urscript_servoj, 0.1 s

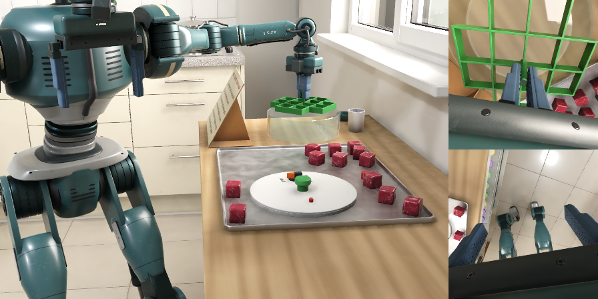R joints 119 25 -98 84 -64 98 -121, 471 -94 327, 0 0 -100, 0 -100 0, 110. L joints 99 131 -90 76 -96 96 -134, 24 732 136, 1 -1 -100, 98 20 1, 11. Torso joints 372. Base. Camera 1234 -375 492, -79 52 -31, 56 83 -2
servoj([2.0821, 0.4301, -1.7030, 1.4656, -1.1184, 1.7040, -2.1066]) # right
rq_move(0) # right
servoj([1.7265, 2.2778, -1.5646, 1.3251, -1.6836, 1.6676, -2.3310]) # left
rq_move(231) # left
set_torso([0.372])
set_base([0.000, 0.000, 0.0000])

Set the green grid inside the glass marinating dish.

servoj([2.0826, 0.4302, -1.7027, 1.4645, -1.1178, 1.7053, -2.1074]) # right
servoj([1.7388, 2.2630, -1.5549, 1.2529, -1.7098, 1.6707, -2.3388]) # left
rq_move(237) # left
